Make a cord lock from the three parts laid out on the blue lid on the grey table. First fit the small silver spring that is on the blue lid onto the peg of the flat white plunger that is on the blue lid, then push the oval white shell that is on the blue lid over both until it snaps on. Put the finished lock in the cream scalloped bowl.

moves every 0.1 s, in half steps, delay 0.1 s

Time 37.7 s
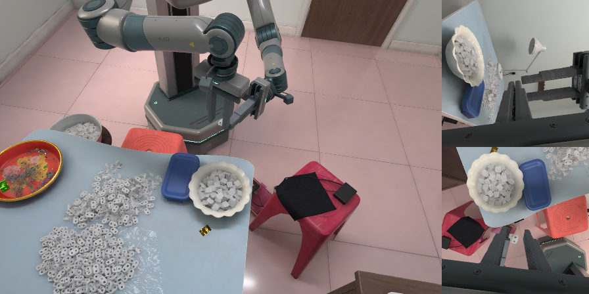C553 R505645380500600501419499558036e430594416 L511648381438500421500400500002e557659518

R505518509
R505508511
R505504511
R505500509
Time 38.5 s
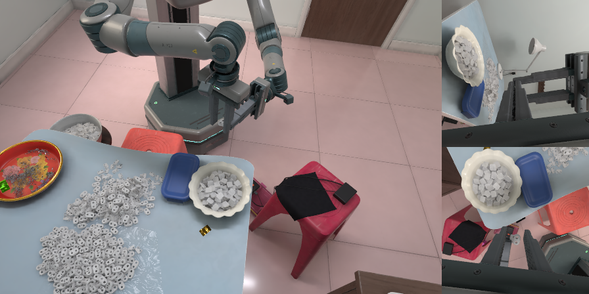C553 R506649381500600501421499561036e430595416 L511648381438500421500400500002e557659518

hold
hold
hold
hold
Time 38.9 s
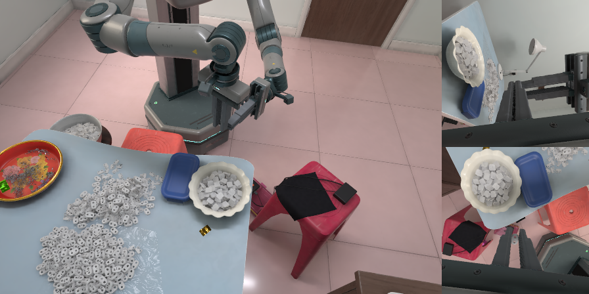C553 R506649381500600501422499562016e430595416 L512648381438500421500400500002e557659519

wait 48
L497496504500502500512
hold
hold
hold
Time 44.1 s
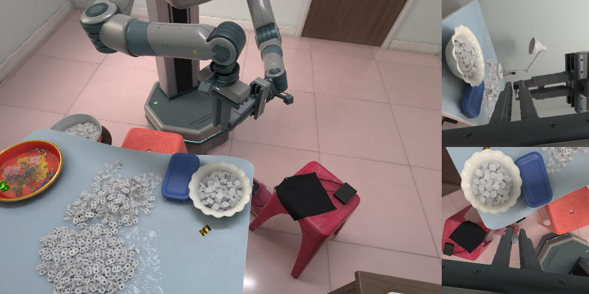C553 R506649381500600501422499562015e430595416 L511648381438500422500400500014e557659518

R498496501 L511496517
R491498491 L536496549
R488504472497500499500 L551498569
R489518443495500498500 L544498561
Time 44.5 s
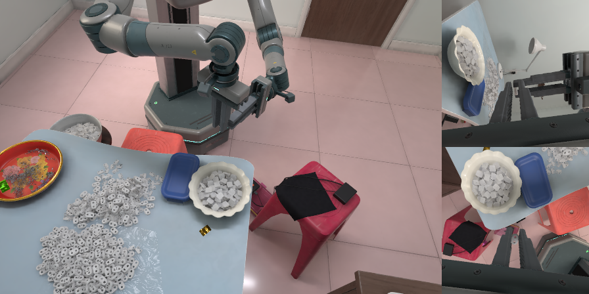C553 R505649380500600501422499562015e430595416 L514648384438500422500400500014e558660520

R495534415491498496500
R498550391488500495500 L506498512
R502562376486500494500
R504568370484500495500
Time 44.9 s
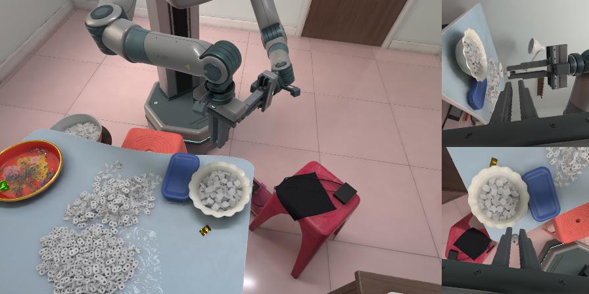C553 R504654366502600497422503562015e432597417 L518648390438500422500400500014e564663526

R505578381485500497500
R504598411487500497500
R502606443 L500496504
R499590471
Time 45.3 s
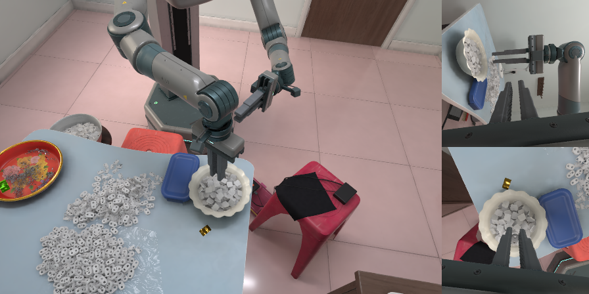C553 R505670347504600491422509562015e447603419 L518648390438500422500400500014e564663526

R500562491
R500534500e517512507
R500518504
hold
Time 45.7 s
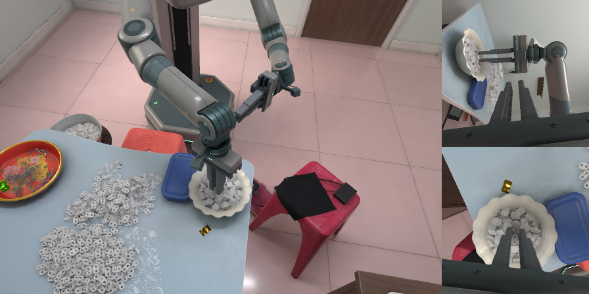C553 R505679345504599490422510561015e449606420 L518648390438500422500400500014e564663526

hold
hold
hold
hold
